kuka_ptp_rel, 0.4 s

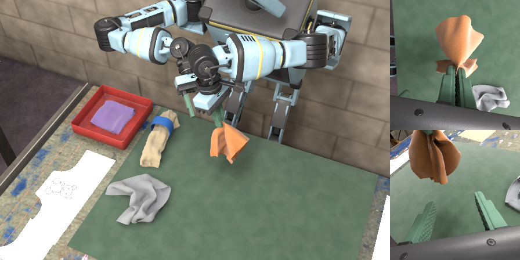R joints 117 40 -78 131 48 -59 58, 494 -15 1074, 63 61 -48, 69 -72 -1, 59. L joints 150 4 -106 58 113 -106 130, 570 77 1142, 3 25 -97, 99 -15 -1, 3. Torso joints 392. Base. Camera 1405 447 2158, -58 -31 -75, -44 90 -3

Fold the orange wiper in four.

R: PTP_REL {A1 -0.13, A2 -8.53, A3 -1.04, A4 -1.30, A5 -10.17, A6 -10.23, A7 11.72}
L: PTP_REL {A1 -0.53, A2 -1.76, A3 -1.04, A4 -4.27, A5 2.03, A6 -2.04, A7 8.76}
L: GRIP(0.0)
